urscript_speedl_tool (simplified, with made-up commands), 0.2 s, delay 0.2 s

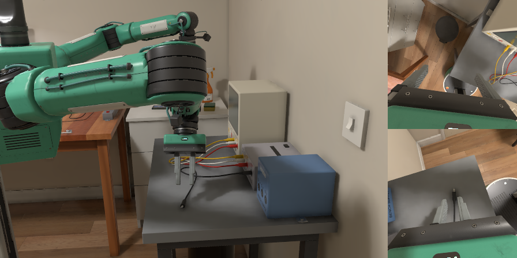R -34 407 835, -2 87 -50, -100 0 5, 24. L -27 218 1420, 0 100 0, 33 0 -94, 110. Base. Camera 470, -1 30 95, 100 2 0

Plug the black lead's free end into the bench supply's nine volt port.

right: speedl(in_tool([-0.015, 0.004, 0.103, -0.14, 0.01, 0.23]), a=5)
right: rq_move(199)
left: speedl(in_tool([0.000, 0.000, 0.000, 0.00, 0.00, 0.00]), a=5)
left: rq_move(0)
set_base([0.000, 0.000, 0.00])
